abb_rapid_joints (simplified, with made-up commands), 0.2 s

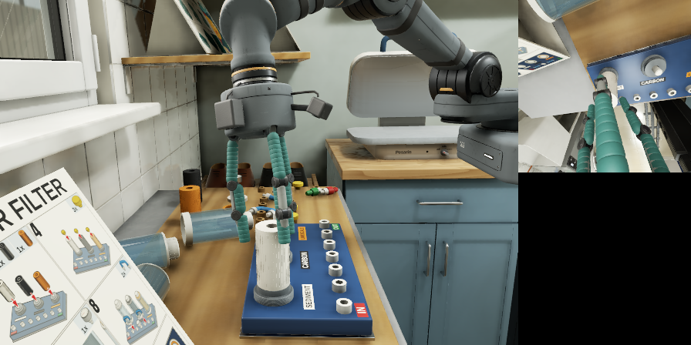R joints -25 -7 51 61 -7 79 -21, 572 387 984, -10 22 -97, 42 -88 -24, 65. Torso joints 793. Base. Camera 545 945 1207, 7 -97 -24, -100 -7 -3
MoveAbsJ [-25.4,-7.1,50.8,61.0,-7.2,79.2,-21.3], v10, fine, tool0;
g_MoveTo 65.0;
Set_torso [792.7];
Set_base [0.0,0.0,0.0];

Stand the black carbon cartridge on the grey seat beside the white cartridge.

g_MoveTo 69.9;
